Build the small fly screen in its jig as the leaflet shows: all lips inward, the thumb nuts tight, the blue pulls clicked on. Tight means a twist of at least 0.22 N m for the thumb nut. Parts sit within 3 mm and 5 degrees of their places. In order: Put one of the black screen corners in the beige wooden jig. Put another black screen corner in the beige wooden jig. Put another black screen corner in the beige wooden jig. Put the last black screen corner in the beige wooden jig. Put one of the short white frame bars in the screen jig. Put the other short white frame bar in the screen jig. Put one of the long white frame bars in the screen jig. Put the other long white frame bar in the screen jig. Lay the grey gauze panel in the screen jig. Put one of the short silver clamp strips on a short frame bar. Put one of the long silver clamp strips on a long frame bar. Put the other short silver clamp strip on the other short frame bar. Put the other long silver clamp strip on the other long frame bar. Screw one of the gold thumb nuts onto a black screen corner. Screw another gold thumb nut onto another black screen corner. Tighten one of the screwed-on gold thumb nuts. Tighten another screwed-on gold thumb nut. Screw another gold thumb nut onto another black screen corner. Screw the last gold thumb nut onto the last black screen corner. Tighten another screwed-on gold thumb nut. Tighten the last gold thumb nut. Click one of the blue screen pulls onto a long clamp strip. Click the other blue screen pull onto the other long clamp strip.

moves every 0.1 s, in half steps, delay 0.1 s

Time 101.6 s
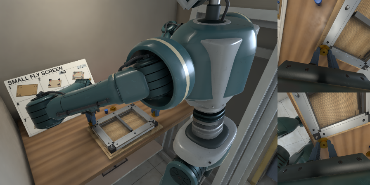C533 R515651424499600502440498580024e537563486 L434654419500600501577501437025e433578348

R498500487499490498500
hold
hold
R500510503
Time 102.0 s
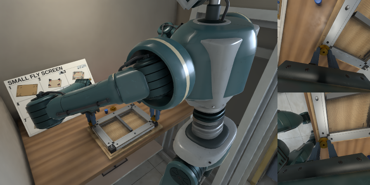C533 R515651420500600501433499575024e536563484 L434654419500600500577501437025e433578348

R500518503501502502500
R500520500
R500514500
R500512500
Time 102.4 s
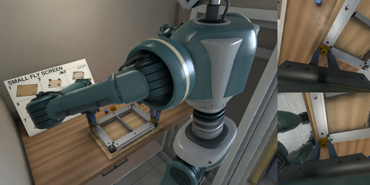C533 R515654421499600502434498575024e535566484 L434654419500600500577501437025e433578348

R500512500
R500510500
hold
hold
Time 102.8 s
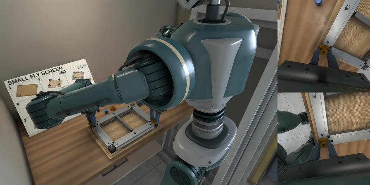C533 R515655421499600502434498575024e535566484 L434654419500600501577501437025e433578348

R500504500500548500500 L500502500500548500500
R498504501498596501500 L500502500500596500500
R498502501498620501500 L500502500500620500500
R498502501500622500500 L500502500500622500500e496482505
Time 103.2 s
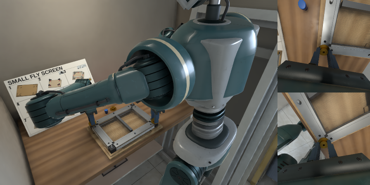C533 R515655421499600502492498600024e539572485 L434654419500600501524501403025e433577348

R500502500500624500500 L500502500499624498500
R500504500498624501500 L500502500499622498500
R500502500498622501500 L501502502502620499500
R500502500500622500500 L501502502502622499500
